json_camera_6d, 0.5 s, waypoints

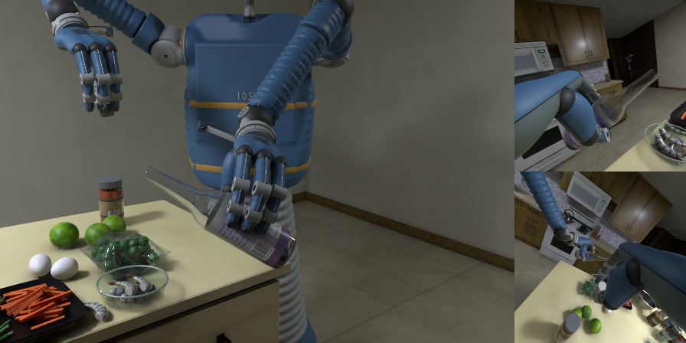R -371 -167 1292, 18 98 0, 52 -9 -85, 21, tips 27 53 197, 38 100 199, 7 100 199, -22 95 194. L -47 94 995, -23 91 -34, -31 26 91, 68, tips 28 -26 198, 37 -119 199, 6 -121 200, -22 -120 193. Camera 489, 0 -97 -25
{"right": {"position": [-0.371, -0.167, 1.292], "rotation": [0.833, -0.153, 0.532, 0.524, -0.093, -0.847], "gripper": 0.021, "thumb": [0.027, 0.053, 0.197], "index": [0.038, 0.100, 0.199], "middle": [0.007, 0.100, 0.199], "ring": [-0.022, 0.095, 0.194]}, "left": {"position": [-0.047, 0.094, 0.995], "rotation": [-0.923, -0.313, -0.225, -0.312, 0.265, 0.913], "gripper": 0.068, "thumb": [0.028, -0.026, 0.198], "index": [0.037, -0.119, 0.199], "middle": [0.006, -0.121, 0.200], "ring": [-0.022, -0.120, 0.193]}}

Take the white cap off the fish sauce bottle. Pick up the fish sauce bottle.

{"right": {"position": [-0.439, -0.222, 1.285], "rotation": [0.740, -0.172, 0.650, 0.610, -0.235, -0.757], "gripper": 0.007, "thumb": [0.030, 0.080, 0.188], "index": [0.036, 0.082, 0.194], "middle": [0.008, 0.091, 0.196], "ring": [-0.022, 0.095, 0.194]}, "left": {"position": [-0.038, 0.131, 0.985], "rotation": [-0.990, 0.023, -0.139, -0.122, 0.341, 0.932], "gripper": 0.053, "thumb": [0.028, -0.058, 0.192], "index": [0.037, -0.101, 0.196], "middle": [0.007, -0.111, 0.198], "ring": [-0.022, -0.117, 0.193]}}
